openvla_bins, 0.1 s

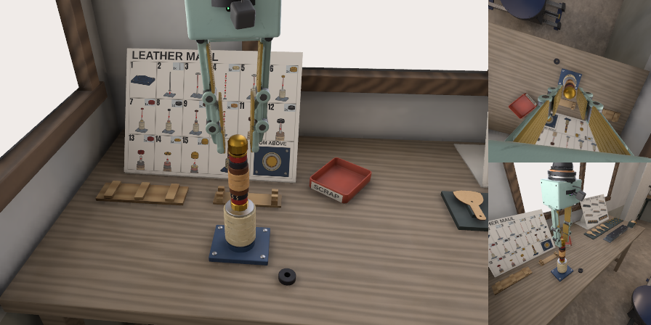R -11 -44 627, 2 83 56, -100 4 -2, 40. Camera 562, -2 -83 -56

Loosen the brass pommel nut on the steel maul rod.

128 128 128 128 154 145 58
